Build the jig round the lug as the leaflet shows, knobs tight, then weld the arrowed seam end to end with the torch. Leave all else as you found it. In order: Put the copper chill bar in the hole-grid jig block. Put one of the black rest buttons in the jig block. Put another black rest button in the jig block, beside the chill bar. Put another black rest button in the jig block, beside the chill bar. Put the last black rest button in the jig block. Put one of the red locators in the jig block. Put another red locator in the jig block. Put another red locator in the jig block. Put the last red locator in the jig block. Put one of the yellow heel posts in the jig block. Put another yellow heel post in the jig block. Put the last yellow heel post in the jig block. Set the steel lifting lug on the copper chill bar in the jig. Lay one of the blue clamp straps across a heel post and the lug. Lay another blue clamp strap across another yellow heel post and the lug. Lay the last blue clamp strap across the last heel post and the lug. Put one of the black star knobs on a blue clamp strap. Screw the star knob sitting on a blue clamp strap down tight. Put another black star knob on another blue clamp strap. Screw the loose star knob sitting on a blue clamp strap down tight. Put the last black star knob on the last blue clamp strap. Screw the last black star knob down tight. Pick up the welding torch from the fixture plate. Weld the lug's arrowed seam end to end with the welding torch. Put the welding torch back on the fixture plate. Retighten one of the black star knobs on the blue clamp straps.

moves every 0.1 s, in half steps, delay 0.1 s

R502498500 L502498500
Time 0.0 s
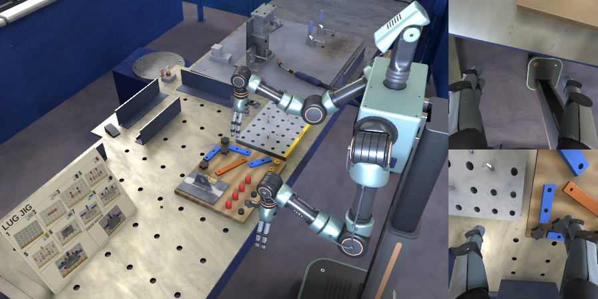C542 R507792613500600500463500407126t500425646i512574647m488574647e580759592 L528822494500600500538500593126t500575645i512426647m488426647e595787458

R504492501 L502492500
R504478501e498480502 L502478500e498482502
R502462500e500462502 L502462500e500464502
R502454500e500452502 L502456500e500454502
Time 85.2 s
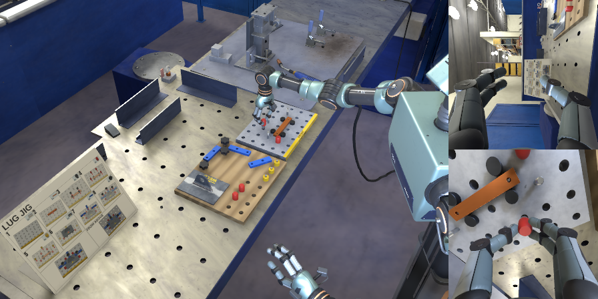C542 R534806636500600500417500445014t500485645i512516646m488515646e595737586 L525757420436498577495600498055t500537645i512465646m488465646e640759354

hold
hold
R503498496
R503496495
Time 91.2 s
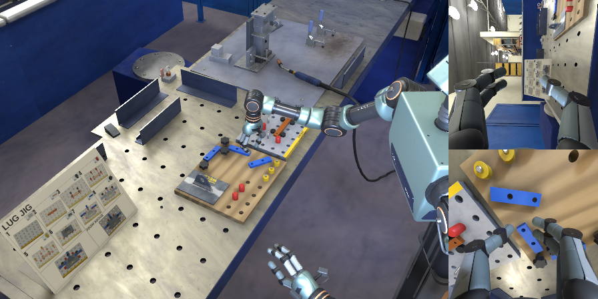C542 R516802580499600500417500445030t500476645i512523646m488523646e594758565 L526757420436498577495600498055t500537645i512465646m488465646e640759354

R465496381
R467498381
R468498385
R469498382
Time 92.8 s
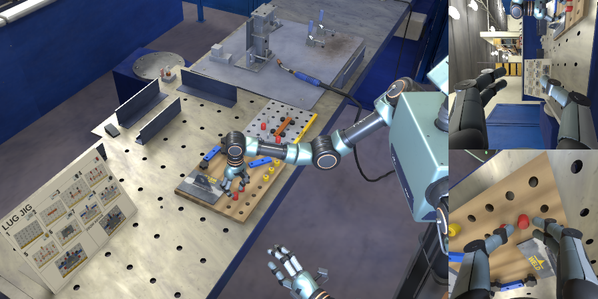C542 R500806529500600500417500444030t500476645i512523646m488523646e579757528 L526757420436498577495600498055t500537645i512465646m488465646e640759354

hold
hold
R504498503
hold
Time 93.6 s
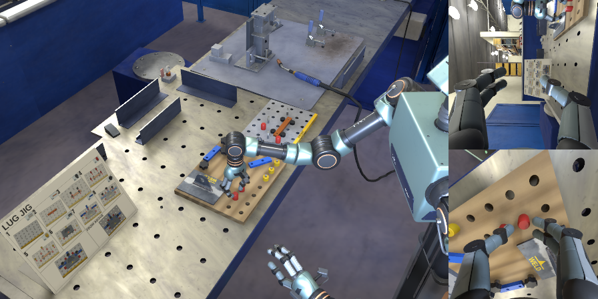C542 R500807529500600500417500444030t500476645i512523646m488523646e579758528 L526757420436498577495600498055t500537645i512465646m488465646e640759354

R504520503
R504520503
R502516500
R502508500
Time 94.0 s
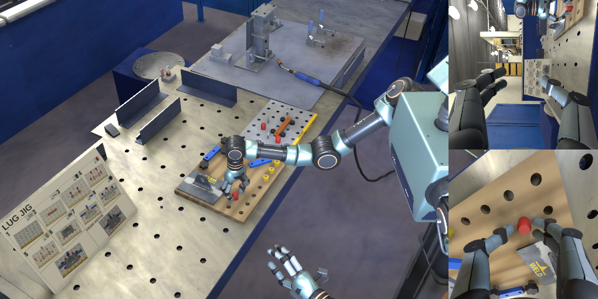C542 R500812530500600500417500444030t500476645i512523646m488523646e580758528 L526757420436498577495600498055t500537645i512465646m488465646e640759354

hold
hold
Rt500504500i500496500m500496500
Rm500491500
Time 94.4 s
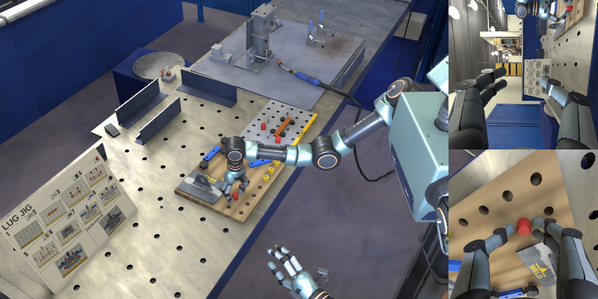C542 R500812530500600500417500444029t500477645i512522646m488522646e580758528 L526757420436498577495600498055t500537645i512465646m488465646e640759354

Rt500504500i500496500m500495500
Rt500504500i500496500m500496500
Rt500504500i500496500m500497500
Rt500504500i500496500
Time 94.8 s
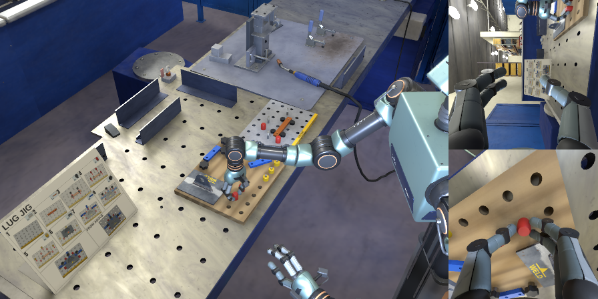C542 R500812530500600500417500444019t500481645i512517646m488517646e580758528 L526757420436498577495600498055t500537645i512465646m488465646e640759354

Rt500506498i500497499m500496499
Rt500515493i500490496m500489496
R504492503t500522489i500484493m500484493
R504474503t500520490
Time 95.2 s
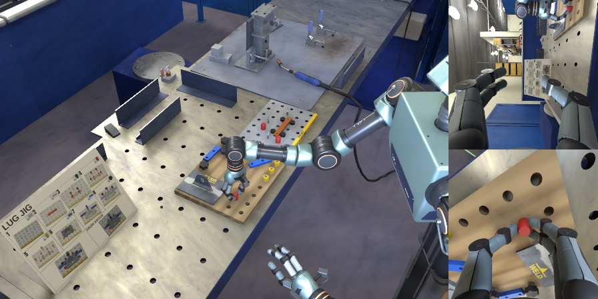C542 R500812530500600500417500444014t500484644i512516646m488515646e580758528 L526757420436498577495600498055t500537645i512465646m488465646e640759354

R502460500t500520491i500483494m500482493
R502466500t500521490i500483493
R503472505
R511462515498496498500
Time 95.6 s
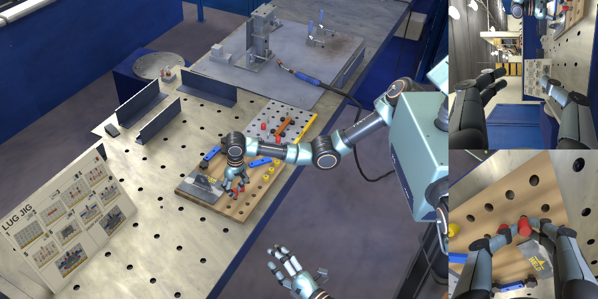C542 R500805530500600500417500444013t500484644i512515646m488515646e579758528 L526757420436498577495600498055t500537645i512465646m488465646e640759354

R520446533498492500500t500520491
R536446564500484502500
R553454592499476506500
R562472606496472509500t500519492i500484494m500484493
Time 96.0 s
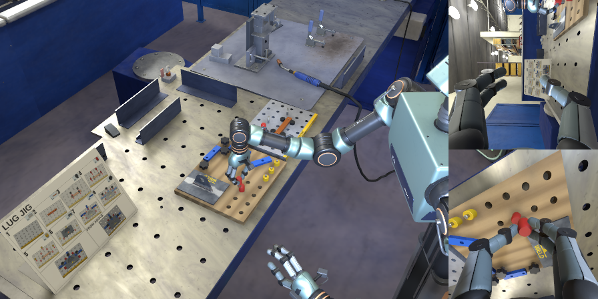C542 R507795541498600500424498435014t500484644i512515646m488515646e584761538 L525757420436498577495600498055t500537645i512465646m488465646e640759354

R566488609496470509500
R567496613500470502500i500485494
R564498611503470496500t500518492i500486494m500485494
R560498608504470491500t500517492
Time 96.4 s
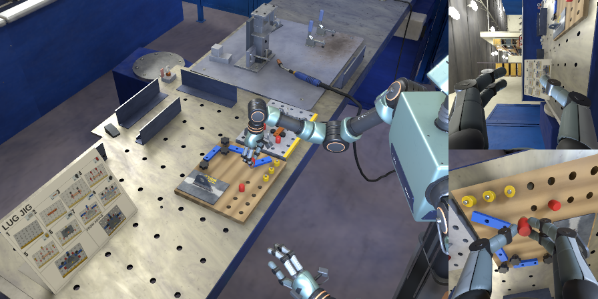C542 R520794564495600498440495420014t500484645i512515646m488515646e598763561 L526757420436498577495600498055t500537645i512465646m488465646e640759354

R562498608506470489500i500487495m500486494
R564498609504470493500t500516493
R566498609500470498500
R565496611500470500500
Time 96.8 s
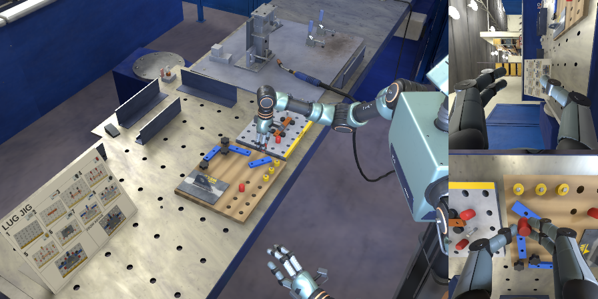C542 R534794587500600500459500409014t500484645i512515646m488515646e611754581 L525757420436498577495600498055t500537645i512465646m488465646e640759354

R564496609500470500500
R564498609500470500500
R562498606500470500500
R562496606501470494500
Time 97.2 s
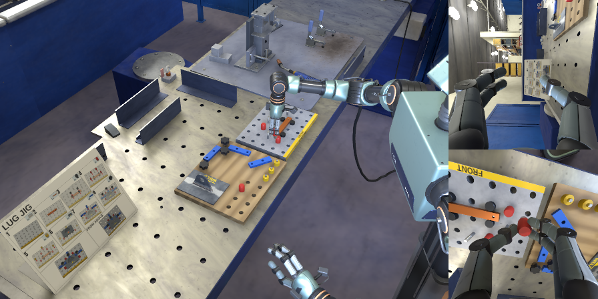C542 R547794609500600500479500402014t500484645i512515646m488515646e626737598 L526757420436498577495600498055t500537645i512465646m488465646e640759354

R564496607500470490500
R563496604498470487500
R562498608496470489500
R562502606489472496500
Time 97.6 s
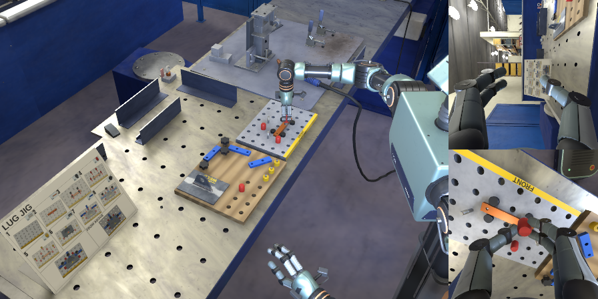C542 R560794632508600499501498400014t500484645i512515646m488515646e629726603 L526757420436498577495600498055t500537645i512465646m488465646e640759355

R561508602483472503500
R560526598493472507500
R553544580504476509500
R535550550512484511500
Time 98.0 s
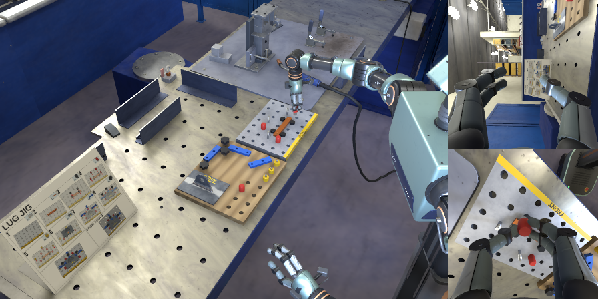C542 R572800652505600493520493402014t500484645i512515646m488515646e627726603 L526757421436498577495600498055t500537645i512465646m488465646e640759354

R518544522514492511500
R505524503
R504504499504498503500
R501496496
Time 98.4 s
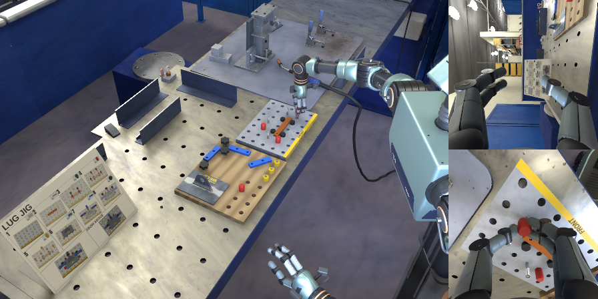C542 R574806655500600499524499403014t500484645i512515646m488515646e630726603 L526757420436498577495600498055t500537645i512465646m488465646e640759355

hold
hold
hold
hold
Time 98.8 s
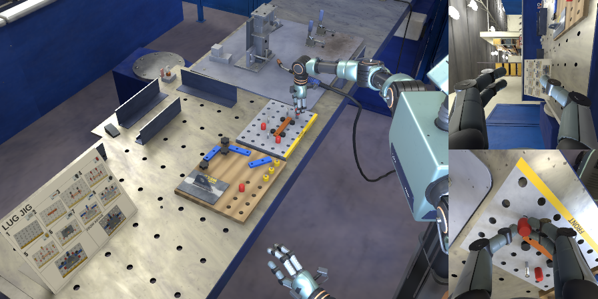C542 R574806655500600500524500403014t500484645i512515646m488515646e631726603 L526757421436498577495600498055t500537645i512465646m488465646e640759355

hold
hold
hold
hold
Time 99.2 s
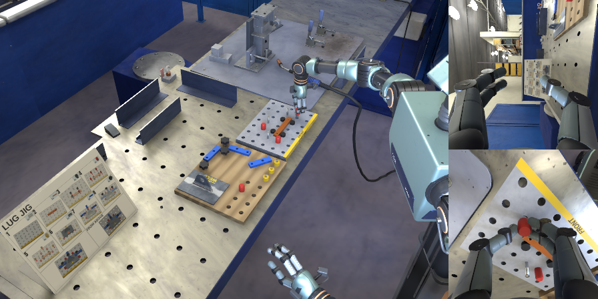C542 R574806655500600500524500403014t500484645i512515646m488515646e631726603 L526757420436498577495600498055t500537645i512465646m488465646e640759355

R501496496
hold
R503496496
hold
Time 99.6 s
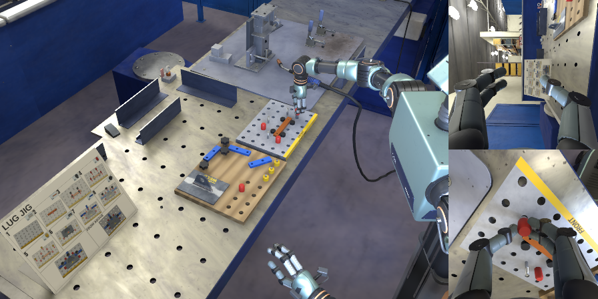C542 R574806655500600500524500403014t500484645i512515646m488515646e631726603 L526757420436498577495600498055t500537645i512465646m488465646e640759355

hold
R503496496498500502500
R503498496496500501500
R503500496496500501500
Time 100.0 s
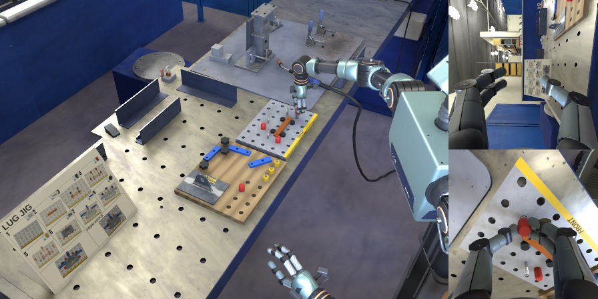C542 R574806655500600498524498403014t500484645i512515646m488515646e630726603 L526757420436498577495600498055t500537645i512465646m488465646e640759355

R502504498
R502506498
R503508496
R502506498
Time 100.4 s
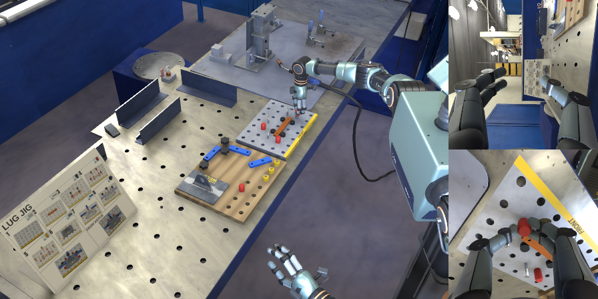C542 R574808655499600497524497403014t500484645i512515646m488515646e629728602 L526757421436498577495600498055t500537645i512465646m488465646e640759355

R502506498
R503506496
R503506496t500515494
R502506498
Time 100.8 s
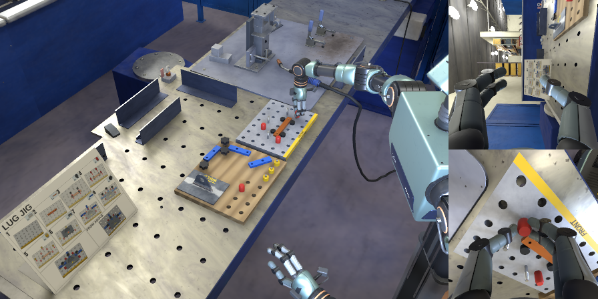C542 R574810655499600497524497403014t500484645i512515646m488515646e628730602 L526757420436498577495600498055t500537645i512465646m488465646e640759355

R502506498
R505506497
R503506496
R503504496
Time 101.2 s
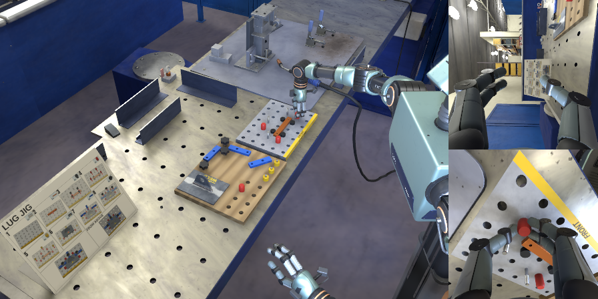C542 R574812655499600497524498403014t500484645i512515646m488514646e628732601 L526757420436498577495600498055t500537645i512465646m488465646e640759355

hold
hold
R502496498
hold
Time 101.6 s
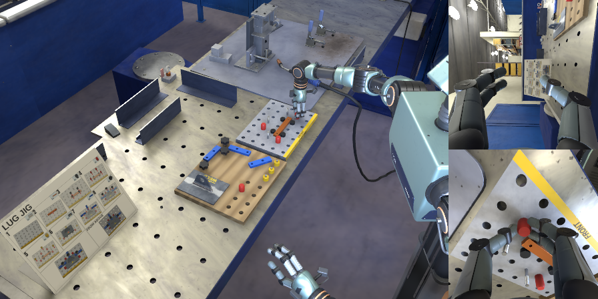C542 R574812655499600497524497403014t500484645i512515646m488514646e627732601 L526757420436498577495600498055t500537645i512465646m488465646e640759355

hold
hold
hold
R502498498t500508497i500494498m500492497
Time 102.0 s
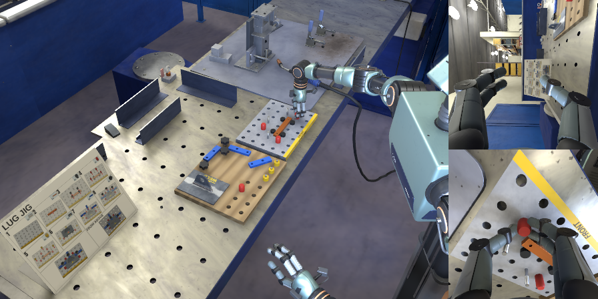C542 R574812655499600497524497403014t500484645i512515646m488514646e627732601 L526757420436498577495600498055t500537645i512465646m488465646e640759355

R504500499t500501500i500499500m500499500
R505500497t500499500i500501500m500501500
Rt500498500i500503500m500503500
Rt500497500i500504500m500504500
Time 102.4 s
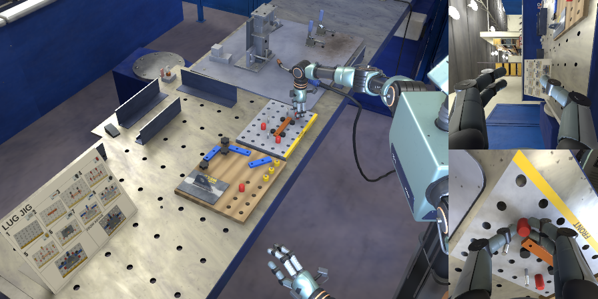C542 R574812655499600497524498403018t500481645i512516646m488516646e627732601 L526757420436498577495600498055t500537645i512465646m488465646e640759355

Rt500495500i500506500m500506500
Rt500495500
Rt500497500i500504500m500504500
hold
